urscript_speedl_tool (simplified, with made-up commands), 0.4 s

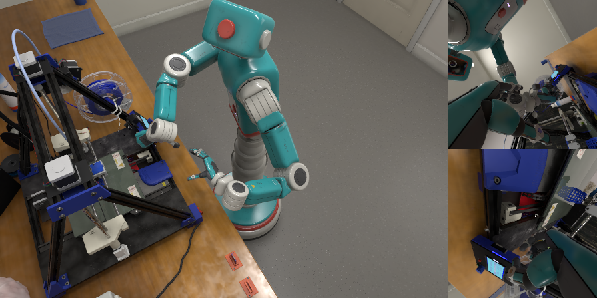R -253 811 619, -17 56 81, -78 42 -46, 6, tips 11 20 72, 12 42 73, 4 29 49, -7 27 43, -14 25 39. L -98 767 479, -94 26 21, -12 31 -94, 63, tips 10 8 81, 14 -69 82, 3 -70 83, -8 -70 80, -19 -69 68. Camera 921, -1 82 57, 100 1 0

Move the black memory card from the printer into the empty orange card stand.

right: speedl(in_tool([0.056, 0.032, 0.044, 0.01, 0.00, 0.00]), a=5)
right: rq_move(232)
right: set_thumb([0.000, 0.000, 0.000])
right: set_index([0.000, 0.000, 0.000])
right: set_middle([0.000, 0.000, 0.000])
right: set_ring([0.000, 0.000, 0.000])
right: set_little([0.000, 0.000, 0.000])
left: speedl(in_tool([0.072, 0.023, 0.020, 0.00, 0.00, 0.00]), a=5)
left: rq_move(0)
left: set_thumb([0.000, 0.000, 0.000])
left: set_index([0.000, 0.000, 0.000])
left: set_middle([0.000, 0.000, 0.000])
left: set_ring([0.000, 0.000, 0.000])
left: set_little([0.000, 0.000, 0.000])
